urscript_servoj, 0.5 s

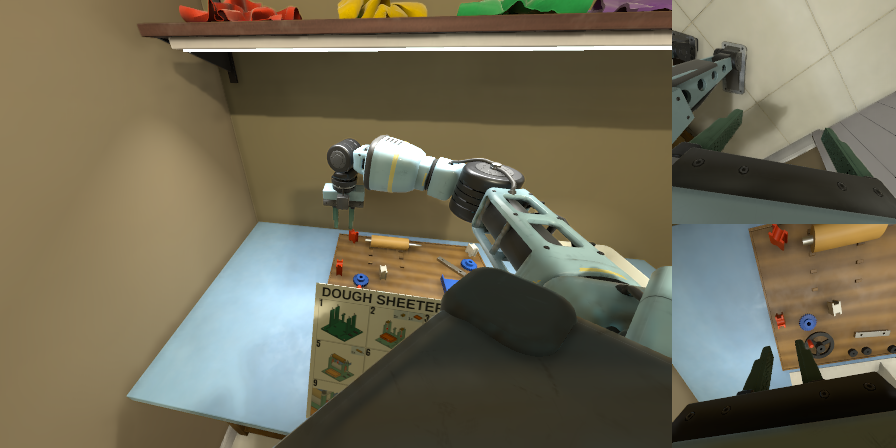R joints 101 49 -88 75 90 -92 67, 546 -377 1042, -1 0 -100, -66 -75 0, 32. L joints -6 16 -26 39 -160 18 -170, 14 323 417, -1 0 -100, 2 100 0, 110. Torso joints 502. Base. Camera 107 -49 1442, 67 -46 -59, -57 -83 0
servoj([1.7594, 0.8610, -1.5317, 1.3123, 1.5626, -1.6040, 1.1691]) # right
rq_move(181) # right
servoj([-0.0983, 0.2709, -0.4608, 0.6820, -2.7919, 0.3167, -2.9717]) # left
rq_move(0) # left
set_torso([0.502])
set_base([0.000, 0.000, 0.0000])

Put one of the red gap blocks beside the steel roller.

servoj([1.6869, 0.8473, -1.5361, 1.3025, 1.5316, -1.5345, 1.1729]) # right
